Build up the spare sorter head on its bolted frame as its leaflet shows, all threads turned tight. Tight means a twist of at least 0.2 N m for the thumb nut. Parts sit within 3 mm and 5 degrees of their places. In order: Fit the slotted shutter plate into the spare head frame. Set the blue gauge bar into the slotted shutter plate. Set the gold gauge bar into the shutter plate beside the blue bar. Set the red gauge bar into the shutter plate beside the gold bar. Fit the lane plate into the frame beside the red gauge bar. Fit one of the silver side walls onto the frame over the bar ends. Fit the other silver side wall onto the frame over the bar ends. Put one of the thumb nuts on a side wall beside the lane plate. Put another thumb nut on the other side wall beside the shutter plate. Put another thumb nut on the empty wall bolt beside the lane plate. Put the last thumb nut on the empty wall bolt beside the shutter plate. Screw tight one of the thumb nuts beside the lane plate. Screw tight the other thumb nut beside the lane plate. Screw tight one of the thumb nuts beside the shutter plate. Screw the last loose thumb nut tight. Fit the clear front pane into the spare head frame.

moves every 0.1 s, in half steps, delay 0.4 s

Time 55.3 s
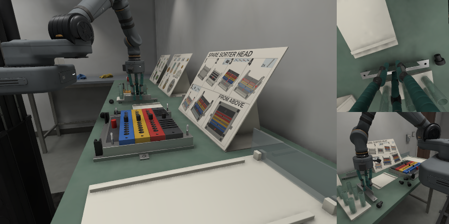C517 R454550494500600500422500437025e441429461

hold
hold
hold
hold
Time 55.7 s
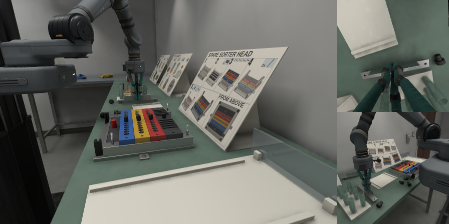C517 R454550494500600500422500437009e441429461

hold
hold
R498500501
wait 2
R500500500
hold
R500496498
R501474494
R504452483
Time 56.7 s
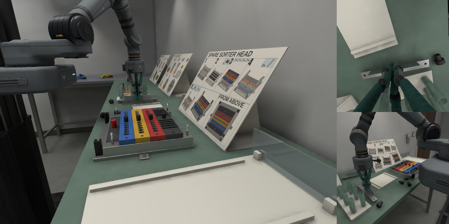C517 R454550495500600500422500437008e441429461

R511450453
R519462420500498500500
R523474405500496502500
R524480401
R524482403498498501500
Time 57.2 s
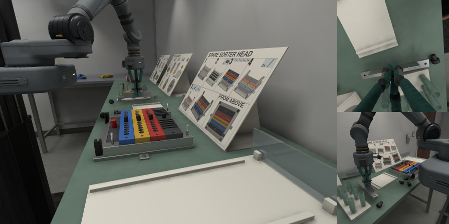C517 R454545493500600500422500437008e440425457

R524480403498496500500
R524480401
R524480401498498500500
R524480401498498500500
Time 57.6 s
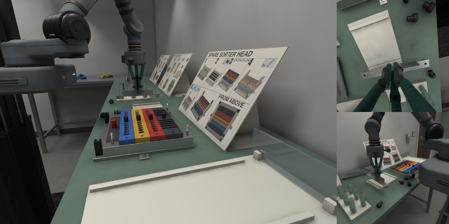C517 R460538471500600501423500436008e442418441

R524480401498498500500
R524482401498496501500
R524482401
R524480403500498500500
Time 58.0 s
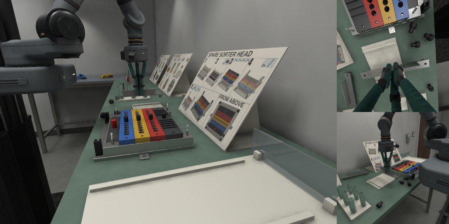C517 R465534450500600500425500434008e442413425

R522484409
R517500432498498500500
R510514461
R506514485
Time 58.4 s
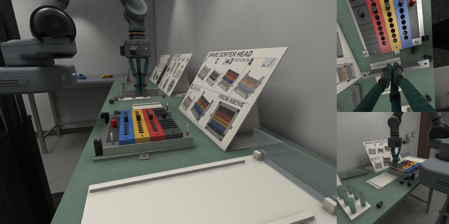C517 R470530428499600500427499432008e441410409

hold
hold
hold
hold
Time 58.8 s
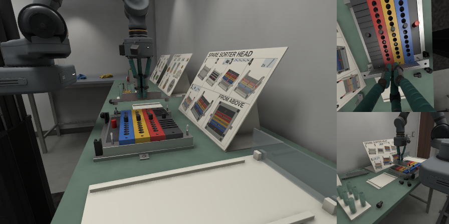C517 R473531415499600500428499431008e441410400

R500502502
R498506501
R498506500
R500506500502500499500
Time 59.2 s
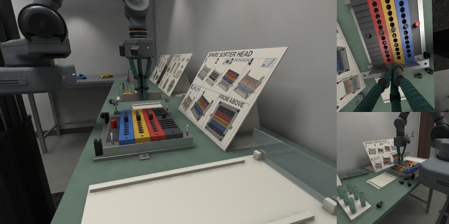C517 R473531415499600499427499431008e442410400

R500508500
R500508500
R500508500
R500508500
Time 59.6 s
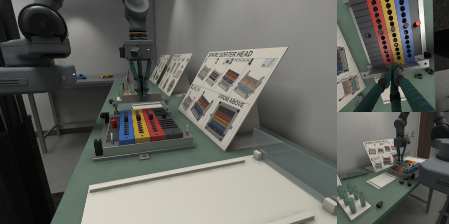C517 R473532415499600500427499431008e442410400

R498508500
R498508500
R500510502
R500510502
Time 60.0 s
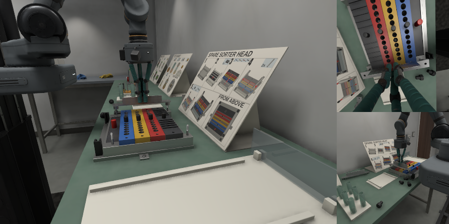C517 R473534415500600500427500431008e444411401

R500508500
R500508500
R500508500
R500508500
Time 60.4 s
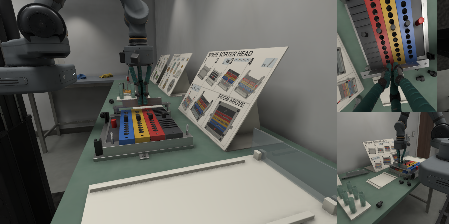C517 R473537415500600500427500431008e445412402

R500508500
R500508500
hold
hold
